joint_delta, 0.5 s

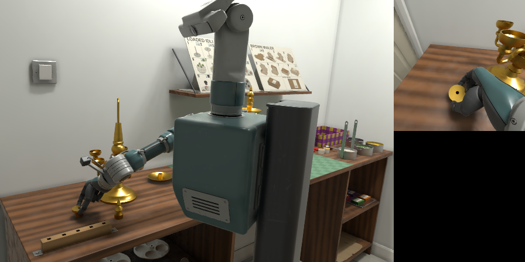R joints 80 39 -106 106 26 -64 137, 600 -57 34, 28 42 -86, 82 -58 -2, 26, tips 14 18 124, 15 75 125, 6 44 69, -10 40 61, -21 39 55. Torso joints 678. Base. Camera -235 632 534, 48 -85 -21, -86 -50 5

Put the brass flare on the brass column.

R533511517526542479475485t503519496i502482496m500500495r500500497l500501497 T501 B500500500
